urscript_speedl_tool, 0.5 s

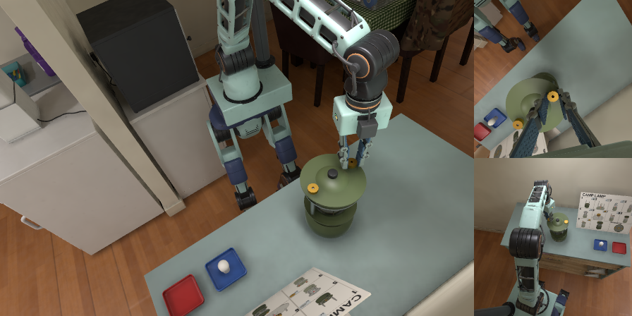R 164 598 431, 0 100 -2, 100 0 6, 25. Base. Camera 1706, -16 77 62, 98 20 0

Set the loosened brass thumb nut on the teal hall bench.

speedl(in_tool([0.000, 0.000, -0.011, 0.01, 0.01, -0.01]), a=5)
rq_move(225)
set_base([0.000, 0.000, 0.000])
